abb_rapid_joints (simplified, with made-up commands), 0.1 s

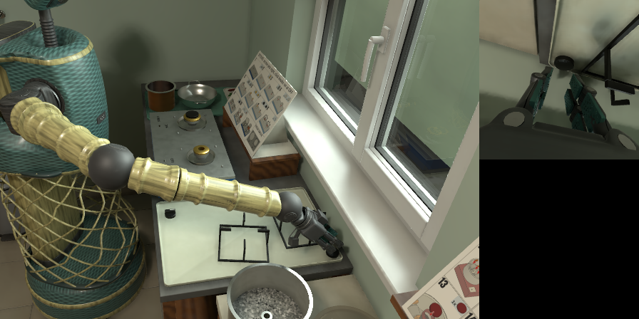R joints 100 34 57 63 -65 -25 -6, 1098 -266 72, 64 31 -70, -44 90 0, 34. Torso joints 554. Base. Camera 982 -1243 1006, -16 81 -57, 97 23 5
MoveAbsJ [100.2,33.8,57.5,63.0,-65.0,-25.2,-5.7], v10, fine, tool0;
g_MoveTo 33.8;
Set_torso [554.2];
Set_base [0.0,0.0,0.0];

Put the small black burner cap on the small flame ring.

MoveAbsJ [99.6,33.4,57.7,62.3,-64.7,-25.1,-6.1], v40, fine, tool0;
g_MoveTo 8.9;
